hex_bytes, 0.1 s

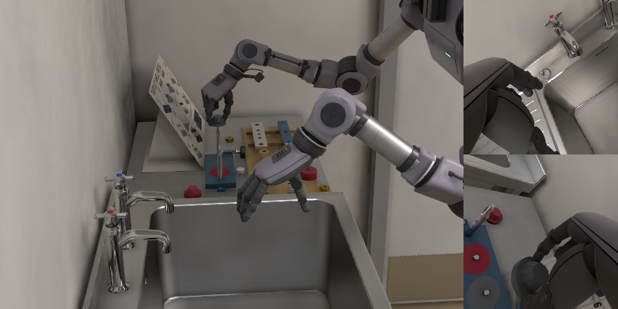R -71 757 2012, -15 98 12, -76 -4 -64, 31, tips 15 13 124, 23 72 126, 5 45 63, -12 42 56, -28 40 50. L 63 630 1188, 0 100 0, 100 0 4, 96, tips 15 12 123, 26 -105 124, 5 -106 125, -16 -106 122, -40 -102 103. Base. Camera 923, -1 40 92, 100 3 0

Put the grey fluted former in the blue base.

8097FB831800800800D77800800800800800800800800800800800800800800800800800800800800800000800800800800800800800800800800800800800800800800800800
